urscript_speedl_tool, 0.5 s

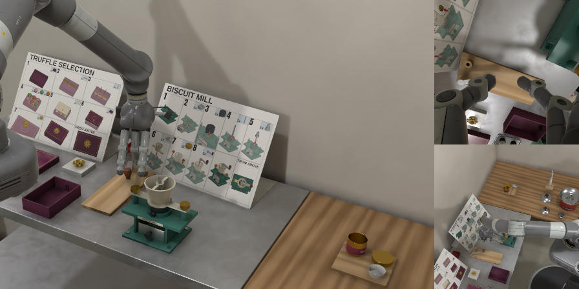R -180 933 1653, 5 100 0, -11 1 -99, 35, tips 0 -30 176, 30 123 158, 0 28 178, -30 123 159. Base. Camera 1084, 3 47 88, 100 -6 0

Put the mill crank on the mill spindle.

speedl(in_tool([-0.017, -0.160, 0.060, 0.05, 0.03, -1.03]), a=5)
rq_move(196)
set_thumb([0.000, 0.000, 0.000])
set_index([0.000, 0.000, 0.000])
set_middle([0.000, 0.000, 0.000])
set_ring([0.000, 0.004, -0.003])
set_base([0.000, 0.000, 0.000])
